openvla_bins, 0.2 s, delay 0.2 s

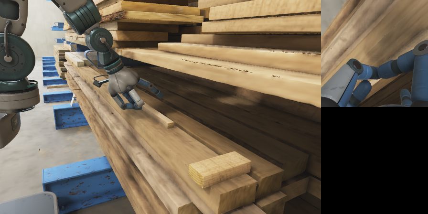R -78 7 789, 40 79 47, 80 -55 25, 68, tips 0 8 146, 20 0 125, 0 95 157, -20 0 125. Camera 938, 2 -95 -30

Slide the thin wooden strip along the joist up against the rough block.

136 137 135 128 128 128 108 128 128 128 128 128 128 128 128 128 128 128 128
